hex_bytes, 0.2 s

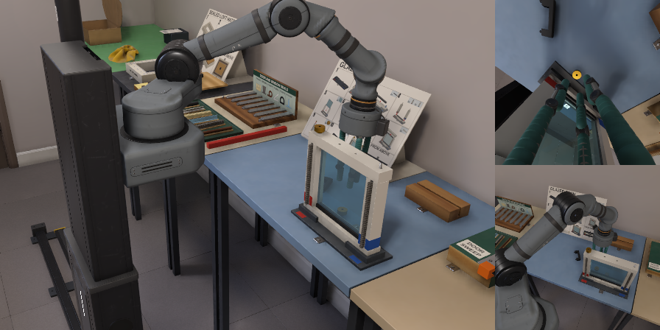R 277 661 1222, -7 100 -4, 89 8 45, 36. Base. Camera 769, 1 45 89, 100 -1 0

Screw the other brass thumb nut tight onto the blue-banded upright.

7FE7E88C082180078CB82800800800
